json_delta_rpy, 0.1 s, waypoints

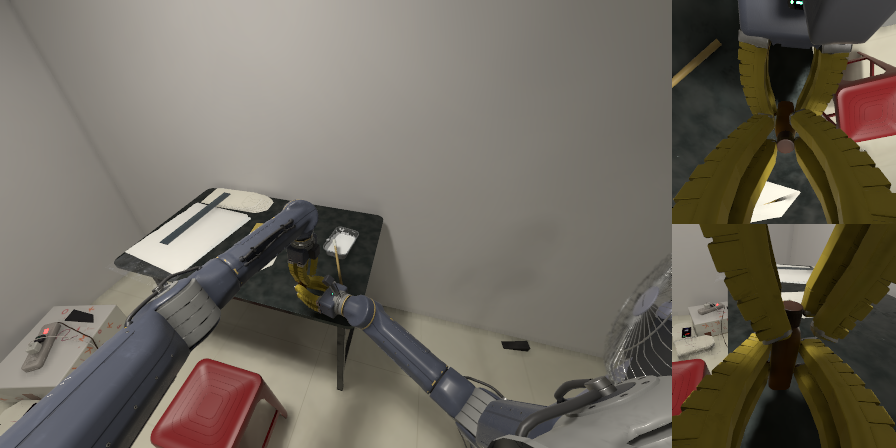R 667 -130 68, 81 56 -18, 57 -82 0, 23. L 657 -140 120, 1 0 -100, -71 70 0, 14. Camera 101 -31 768, 74 -28 -62, -36 -93 0

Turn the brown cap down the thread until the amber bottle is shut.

{"right": {"position": {"x": -0.1, "y": -0.4, "z": 1.5}, "rotation": {"roll": 0.2, "pitch": -0.1, "yaw": 0.0}, "grip": 0.03}, "left": {"position": {"x": -2.5, "y": 4.0, "z": -2.0}, "rotation": {"roll": 0.0, "pitch": 0.1, "yaw": -15.2}, "grip": 0.00}}
